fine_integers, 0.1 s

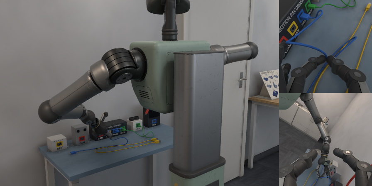R 393 -265 1219, -4 100 -5, 79 7 61, 30, tips 0 -25 145, 23 103 129, 0 23 147, -23 108 124. L 567 5 851, 28 -68 -68, -95 -27 -12, 0, tips 0 11 146, 23 -78 145, 0 -7 148, -23 -78 145. Base. Camera -818 795 1423, 79 -58 -20, -59 -80 -1
39264,-26471,121905,-8012,-17359,-16089,3015,0,-2493,14495,2303,10270,12899,0,2292,14652,-2303,10799,12365,56667,473,85053,20068,-16015,9880,0,0,1091,14621,2303,-7778,14481,0,-658,14817,-2303,-7784,14485,0,0,0

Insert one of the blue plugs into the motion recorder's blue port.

39250,-26456,121919,-8009,-17375,-16086,3025,0,-2504,14489,2303,10226,12962,0,2323,14643,-2303,11112,11739,57031,1221,83838,20142,-16306,9845,54,0,-526,13854,2303,-7872,14460,0,1743,13554,-2303,-7819,14492,9,-2,0
